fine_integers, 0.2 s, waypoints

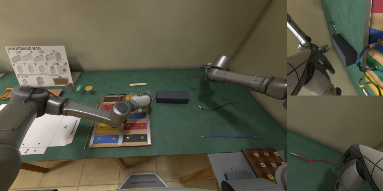R 774 -489 97, 10 -5 -99, 91 -39 11, 20, tips 16 25 122, 17 76 124, 7 47 80, -11 43 71. L 583 -22 123, 93 -1 -38, 1 100 1, 23, tips 15 -24 122, 17 -78 123, 7 -47 80, -11 -44 71. Base. Head -2 49. Camera 134 -5 628, 66 -3 -75, -4 -100 0
77425,-48880,9653,25395,16774,843,1998,1551,2525,12232,1710,7588,12384,708,4699,7996,-1076,4336,7102,58325,-2157,12251,132,19576,-14,2252,1530,-2396,12225,1710,-7787,12326,670,-4748,7961,-1078,-4373,7140,0,0,0,-404,8484

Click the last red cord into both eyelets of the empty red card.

84702,-42169,8653,25460,16683,826,2047,1526,2598,12229,1713,7586,12379,709,4700,8005,-1081,4404,7082,58406,-2126,12268,141,19584,-37,2268,1559,-2374,12226,1712,-7836,12323,671,-4751,7892,-1076,-4373,7149,-4,5,-2,-405,8480
